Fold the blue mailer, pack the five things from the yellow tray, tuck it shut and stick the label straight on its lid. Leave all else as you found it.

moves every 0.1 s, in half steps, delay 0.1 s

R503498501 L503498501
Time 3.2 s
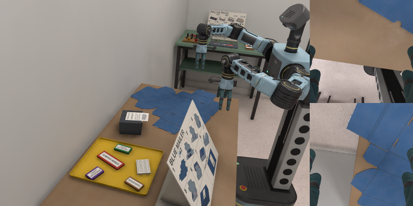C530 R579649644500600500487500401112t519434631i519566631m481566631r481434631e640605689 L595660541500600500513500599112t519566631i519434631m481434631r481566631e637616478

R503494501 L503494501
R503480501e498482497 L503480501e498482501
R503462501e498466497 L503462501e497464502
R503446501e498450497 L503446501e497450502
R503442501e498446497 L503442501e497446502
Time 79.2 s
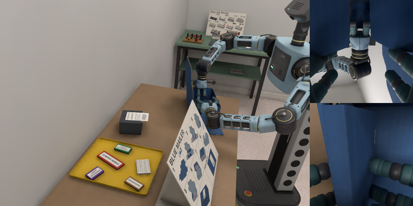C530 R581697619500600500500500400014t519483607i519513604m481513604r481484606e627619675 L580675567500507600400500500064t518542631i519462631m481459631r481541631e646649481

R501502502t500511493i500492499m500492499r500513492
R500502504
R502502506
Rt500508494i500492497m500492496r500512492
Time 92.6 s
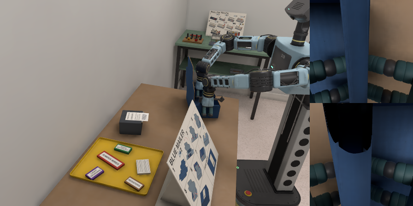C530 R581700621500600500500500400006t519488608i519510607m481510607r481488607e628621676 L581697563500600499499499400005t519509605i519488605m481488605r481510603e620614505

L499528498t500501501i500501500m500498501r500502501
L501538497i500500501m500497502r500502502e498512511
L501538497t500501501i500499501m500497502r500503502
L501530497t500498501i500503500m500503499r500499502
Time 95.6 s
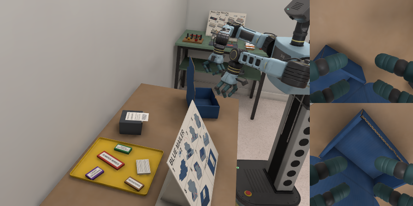C530 R594652612483598492577508437027t519478609i519521609m481522609r481478609e635601685 L595652538479598493425480437027t519522609i519478609m481478609r481522609e640593476

R544438472499418517500 L551438417483584514500
R544438472501416516500 L552436419483584514500
R542442473501420516500 L550440423483580514500
R531458482500442512500 L537456443487558509500
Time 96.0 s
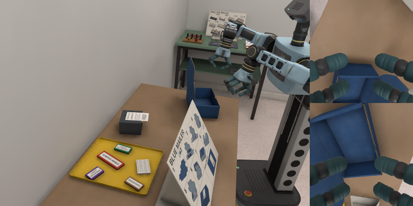C530 R600642607479596484596517477027t519478609i519521609m481522609r481478609e637599687 L603642525468595497407469479027t519522609i519478609m481478609r481522609e657596463

R518476491 L522476467492534505500
L509492487
hold
hold
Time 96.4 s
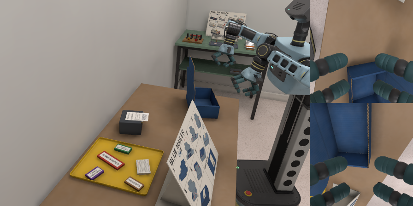C530 R603638605479596480598521496027t519478609i519521609m481522609r481478609e638598688 L606638520465594500406465500027t519522609i519478609m481478609r481522609e667601458

hold
hold
hold
R506498501 L504498500
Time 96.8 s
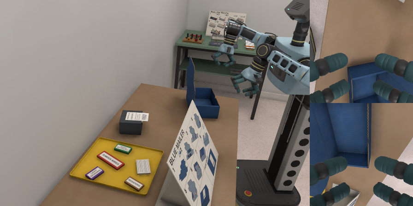C530 R603638605479596480598521496027t519478609i519521609m481522609r481478609e638598688 L606638520465594500406465500027t519522609i519478609m481478609r481522609e667601458

L504498500
hold
L504498500
hold
hold
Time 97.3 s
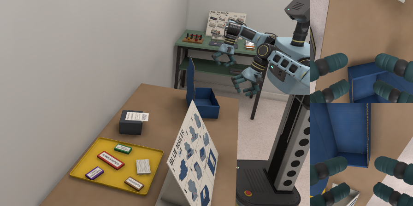C530 R604637605479596480598520496027t519478609i519521609m481522609r481478609e638598688 L606637520465594500406465500027t519522609i519478609m481478609r481522609e668601458

R503500501
Lt500503504i500497504m500497504r500503504
Lt500514515i500486515m500486515r500514515
Lt500528521i500470521m500470522r500530522
Lt500536517i500466518m500466518r500534518
Lt500530508i500471510m500471510r500529510
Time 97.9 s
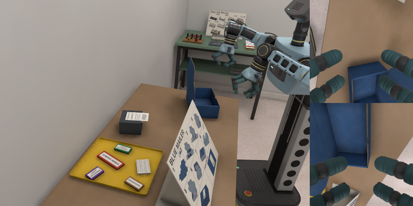C530 R604637605479596480598520496027t519478609i519521609m481522609r481478609e638598688 L607637519465594500406465500054t518536624i519466622m481466622r481534622e668601458

Li500481502m500480502r500520502
Lr500510500
hold
hold
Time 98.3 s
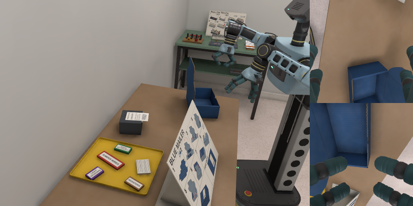C530 R604637605479596480598520496027t519478609i519521609m481522609r481478609e638598688 L607637519465594500406465500112t518565631i519436632m481435632r481565632e668601458

Rt500497504i500503504m500503504r500497504
Rt500486515i500514515m500514515r500486515
Rt500472521i500531522m500530521r500470521
Rt500464517i500535518m500534518r500466518
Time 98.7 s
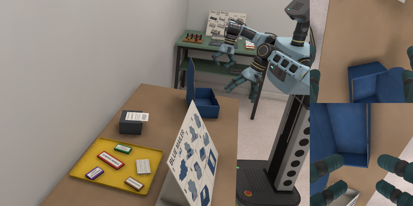C530 R604637605479596480598520496043t518469619i519529617m481529618r481471618e638598688 L607637519465594500406465500112t518566631i519435631m481434631r481566631e668601458

Rt500471508i500529510m500529510r500471510
Ri500519502m500519502r500480502
Rt500494500
hold
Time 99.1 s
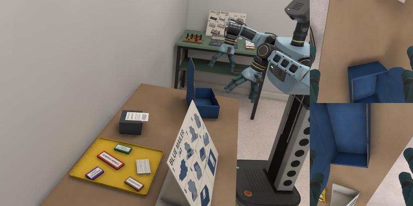C530 R604637605479596480598520496112t518435631i519563632m481563632r481437632e638598688 L607637519465594500406465500112t518566631i519435631m481434631r481566631e668601458

hold
R503492501e502488499 L503492501e500488500
R503480501m500501500e502474499 L503480501e500474500
R503460501e502456499 L503460501e500456500
R503444501e500446500 L504444502e498444501
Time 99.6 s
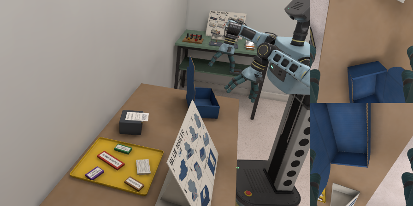C530 R604636605479596480598520496112t518434632i519566631m481566631r481434631e638597688 L607636519465594500406465500112t518566631i519435631m481434631r481566631e668600458

R501430502e499438498 L504430502e497436502
R501428502e499436498 L501428502e497434502
R501432502e499438498 L501432502e497436502
R503440501e500442500 L501440502e498440501
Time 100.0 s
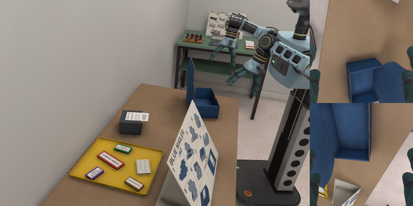C530 R604627605479596480598520496112t518434632i519566631m481566631r481434631e638587688 L607627520465594500406465500112t518566631i519435631m481434631r481566631e668590458

R503452501e500448500 L503452501e500446500
R503468501e500460500 L503468501e500460500
hold
hold
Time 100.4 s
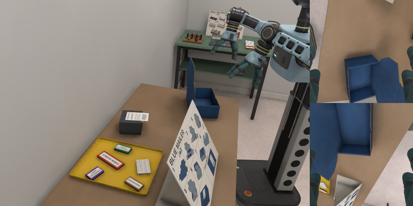C530 R604618605479596480598520496112t518434632i519566631m481566631r481434631e638579688 L607618520465594500406465500112t518566631i519435631m481434631r481566631e668582458

hold
hold
B501501500
L503498501 B503507501
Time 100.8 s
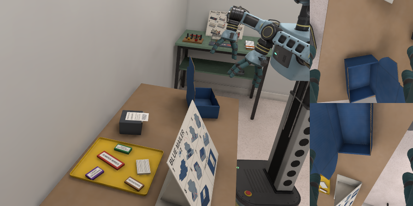C530 R604618605479596480598520496112t518434632i519566631m481566631r481434631e638578688 L607618520465594500406465500112t518566631i519435631m481434631r481566631e668581458

B506516502
B510526502
B513535503
B516543504
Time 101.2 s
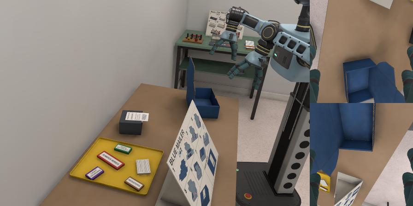C530 R601618597479596479598521496112t518434632i519566631m481566631r481434631e635578681 L604617512465594499406465500112t518566631i519435631m481434631r481566631e666581452

B519550505
B521556505
B523560506
B524563506
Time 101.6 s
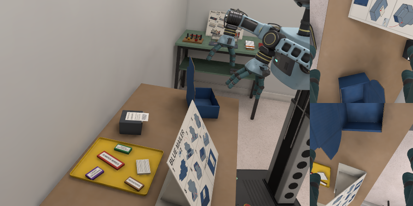C530 R593618577479596479598520498112t518434632i519566631m481566631r481434631e627578660 L598618492465594499406465498112t518566631i519435631m481434631r481566631e660581430

B524564506
B524564506
B523562506
B522559506
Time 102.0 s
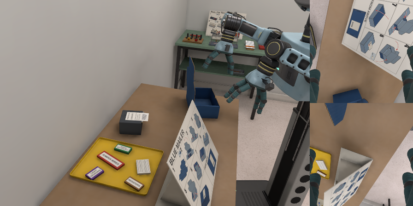C530 R582618543480596479598520500112t518434632i519566631m481566631r481434631e615578632 L588618458465594498406465496112t518566631i519435631m481434631r481566631e653581403

B520554505
B518548505
B516540504
B513532503
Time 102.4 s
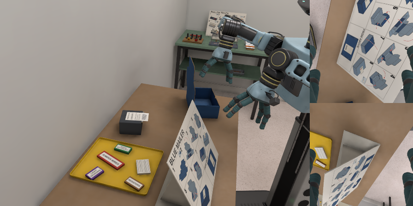C530 R575618519480596479598520501112t518434632i519566631m481566631r481434631e606578607 L582618434465594498406465495112t518566631i519435631m481434631r481566631e647581379

B509523502
B505514501
B502506501
B505505501
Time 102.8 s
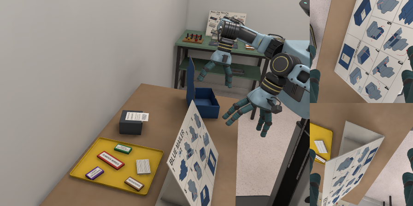C530 R571618510480596479598520502112t518434632i519566631m481566631r481434631e602578596 L579618425465594498406465494112t518566631i519435631m481434631r481566631e644580368

B512509501
B520517502
B526523503
B533529503
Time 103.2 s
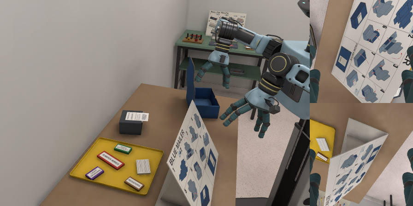C530 R567617506480595478598521502112t518434632i519566631m481566631r481434631e597578591 L575617421465594497407465494112t518566631i519435631m481434631r481566631e641581363

B538534504
B543539504
B547542505
B550544505
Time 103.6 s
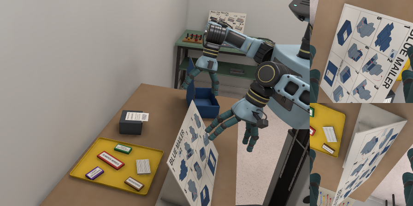C530 R550618488481596478598521503112t518434632i519566631m481566631r481434631e581578575 L560618403465594497407465493112t518566631i519435631m481434631r481566631e627581348

B552546505
B553547505
B553547506
B552546506
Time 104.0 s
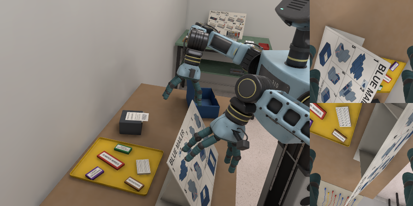C530 R532618467481596478598520504112t518434632i519566631m481566631r481434631e559578553 L542618383465594497407465492112t518566631i519435631m481434631r481566631e609581327

B550544505
B546541504
B542537504
B538533504
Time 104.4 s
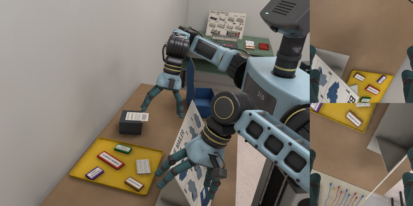C530 R510618442482596478598520506112t518434632i519566631m481566631r481434631e538578531 L522618358465594496407465490112t518566631i519435631m481434631r481566631e592581305

B532528504
B525523503
B518517502
B512510501
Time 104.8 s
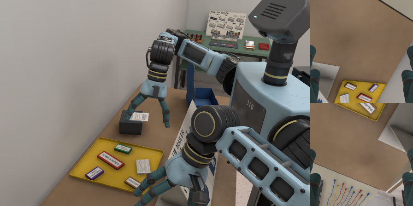C530 R499618430482596478598520507112t518434632i519566631m481566631r481434631e525578517 L512618345466594496407465489112t518566631i519435631m481434631r481566631e581581291

hold
hold
hold
hold
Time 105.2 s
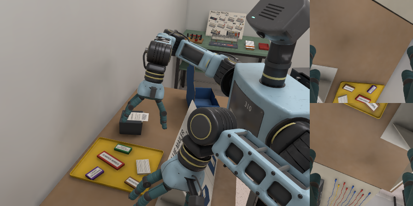C530 R497618427482596477598520507112t518434632i519566631m481566631r481434631e522578514 L510618343465594496407465489112t518566631i519435631m481434631r481566631e578581289

hold
hold
hold
hold
